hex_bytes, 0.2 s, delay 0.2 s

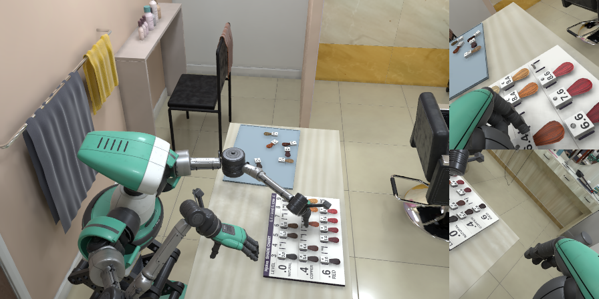R 5 1020 838, 1 100 1, 99 -1 10, 96, tips 15 -12 123, 21 106 124, 4 106 125, -13 107 122, -28 104 102. L 299 1301 1223, 17 99 -3, -17 0 -99, 11, tips 15 -28 124, 15 -64 125, 6 -45 63, -10 -42 56, -22 -41 51. Base. Camera 2191, -1 61 79, 100 2 0

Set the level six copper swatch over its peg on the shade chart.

8008008008008008000008008008008008008008008008008008008008008008007F07FD8478048017E4FFF800800800800800800800800800800800800800800800800800800
